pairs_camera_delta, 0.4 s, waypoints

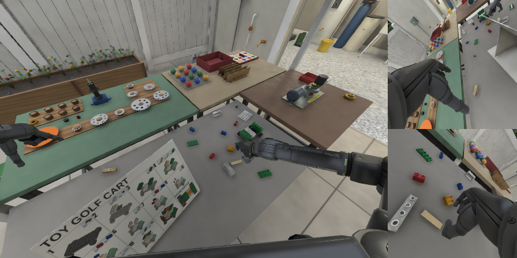R 236 129 701, 0 66 75, -33 -71 62, 22, tips 13 15 90, 13 63 91, 5 37 63, -8 34 55, -18 33 49. L -441 61 398, 0 66 75, -52 64 -56, 61, tips 13 11 103, 13 -89 104, 6 -36 62, -9 -34 55, -18 -33 50. Base. Head -4 49. Camera 1433, 0 -66 -75

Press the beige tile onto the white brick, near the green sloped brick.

R: position x=+10 y=+13 z=+0 rotation rx=-0.1 ry=+1.7 rz=+1.9 grip=-4 thumb thumb_x=+0 thumb_y=+2 thumb_z=+1 index index_x=+0 index_y=-3 index_z=+0 middle middle_x=+0 middle_y=+0 middle_z=+0 ring ring_x=+0 ring_y=+0 ring_z=+1 little little_x=+0 little_y=+0 little_z=-1 | L: position x=+0 y=+0 z=+0 grip=-1 thumb thumb_x=+0 thumb_y=+0 thumb_z=+0 index index_x=+0 index_y=+0 index_z=+0 middle middle_x=+0 middle_y=+0 middle_z=-1 ring ring_x=+0 ring_y=+0 ring_z=-1 little little_x=+0 little_y=+0 little_z=+0 | base forward=+0 left=+0 turn_left=+0.0
